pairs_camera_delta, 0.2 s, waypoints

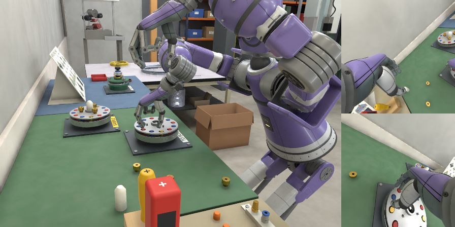R -69 37 893, -2 93 36, -99 -6 12, 40, tips 15 19 124, 24 75 126, 6 74 125, -10 41 64. L -37 -122 608, -2 94 34, 99 -2 10, 44, tips 15 -17 124, 24 -77 126, 6 -76 125, -10 -40 66. Base. Camera 436, 2 -94 -34

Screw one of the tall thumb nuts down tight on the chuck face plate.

R: position x=-9 y=+22 z=-34 rotation rx=-0.3 ry=-9.1 rz=-2.8 thumb thumb_x=+0 thumb_y=+0 thumb_z=+0 index index_x=+0 index_y=+0 index_z=+0 middle middle_x=+0 middle_y=+0 middle_z=+0 ring ring_x=+0 ring_y=+0 ring_z=+1 | L: position x=+0 y=+0 z=+0 grip=+1 thumb thumb_x=+0 thumb_y=+0 thumb_z=+0 middle middle_x=+0 middle_y=+0 middle_z=+0 ring ring_x=+0 ring_y=+0 ring_z=+0 | base forward=+0 left=+0 turn_left=+0.0
